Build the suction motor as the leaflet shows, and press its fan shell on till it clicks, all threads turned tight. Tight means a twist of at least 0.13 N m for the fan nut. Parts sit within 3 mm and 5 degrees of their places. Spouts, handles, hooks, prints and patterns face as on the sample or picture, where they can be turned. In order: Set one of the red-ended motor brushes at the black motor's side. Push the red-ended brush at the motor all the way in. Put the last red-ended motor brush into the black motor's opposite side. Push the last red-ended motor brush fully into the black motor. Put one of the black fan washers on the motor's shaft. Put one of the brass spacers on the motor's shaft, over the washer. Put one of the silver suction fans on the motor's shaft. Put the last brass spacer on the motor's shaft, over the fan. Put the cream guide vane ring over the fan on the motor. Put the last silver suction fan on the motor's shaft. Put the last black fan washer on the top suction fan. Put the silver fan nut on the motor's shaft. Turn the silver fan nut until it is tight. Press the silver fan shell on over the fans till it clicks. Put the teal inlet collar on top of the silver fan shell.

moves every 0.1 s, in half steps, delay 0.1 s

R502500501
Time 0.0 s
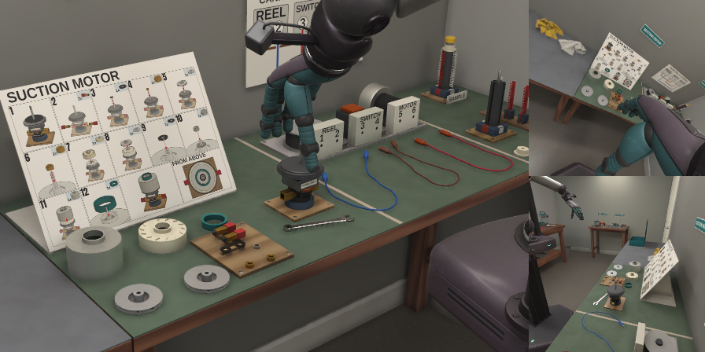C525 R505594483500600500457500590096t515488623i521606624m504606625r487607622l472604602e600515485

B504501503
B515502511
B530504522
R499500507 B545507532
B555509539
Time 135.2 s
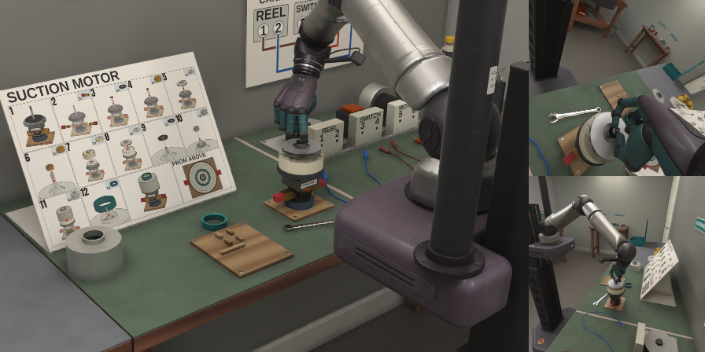C525 R518659641500600500460500409000t509537607i526555608m506544571r490541563l478540557e535567591

Ri496496497
Rt507504497i496497497r500500501
Rt506504497i496496497
Rt506504497i497496497m500500501l500500501
Rt505505497
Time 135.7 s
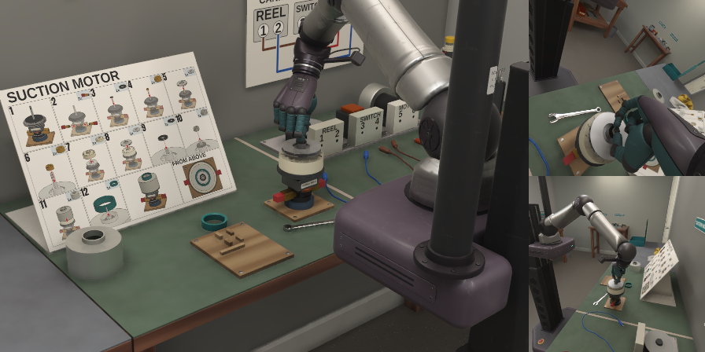C525 R518659641500600500460500408000t515536607i521557609m506544571r490541564l478540557e535567591

hold
Rt502499500i499501500
Rt502498500i499504500
Rt501497500i499505500
Rt497498500i502503500
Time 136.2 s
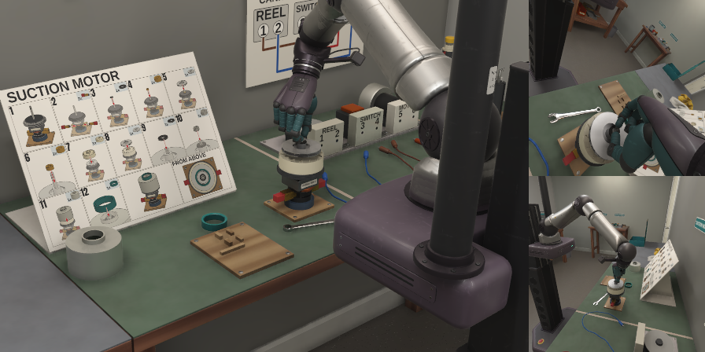C525 R518659641500600500460500409003t519534606i518559608m506544572r490541564l478540558e535567591

Rt493500500i506500500
Rt490501500i509497500
Rt491502500i508496500
Rt496503499i504496499
Rt501506499i499494498
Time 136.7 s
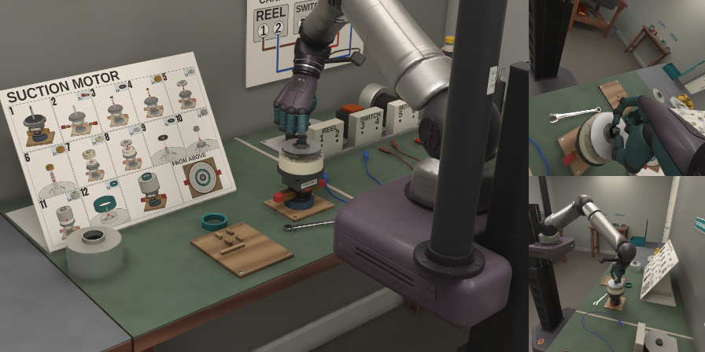C525 R518659641500600500460500409004t509533606i527560608m506544572r490541564l478540558e535567591

Rt505507499i496493498
Rt505506499i496494498
Rt505504499
Rt505504498i497497498
Rt506504498i496497498
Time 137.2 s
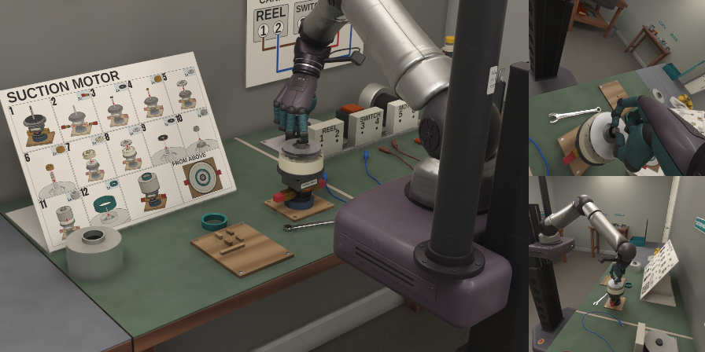C525 R518659641500600500460500409000t510537607i526555608m506544572r490541564l478540558e535567591

Rt506504498i496497498
Rt506504497i496496497
Rt506504497i497496497
Rt505505497i497496497
Rt504505498
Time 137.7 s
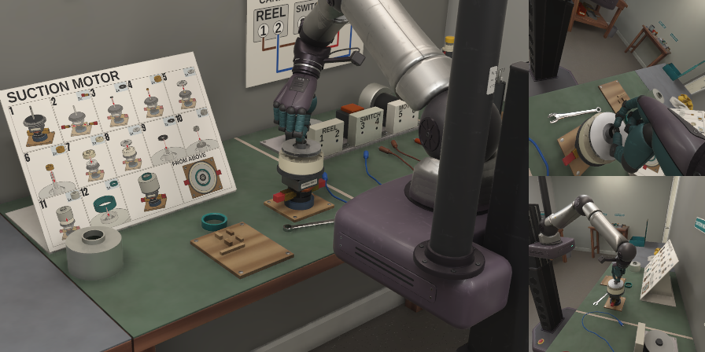C525 R518659641500600500460500408000t515535606i521557608m506544572r490541564l478540558e535567591

Rt502500500i498500500
Rt502498500i499503500
Rt502497500i499505500
R501500498t500498500i501504500
Rt495499500i505502500
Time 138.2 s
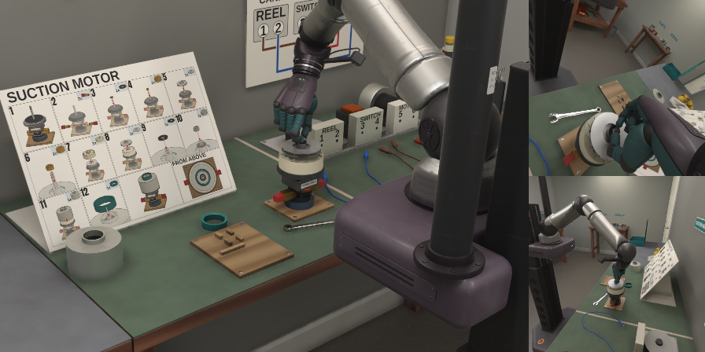C525 R518659641500600500460500409004t519533606i518560608m506544572r490541564l478540558e535567591

Rt491501500i509498500
Rt489502500i509496500
Rt493503500i505495500
Rt499504499i500495499
Rt504506499i497493498
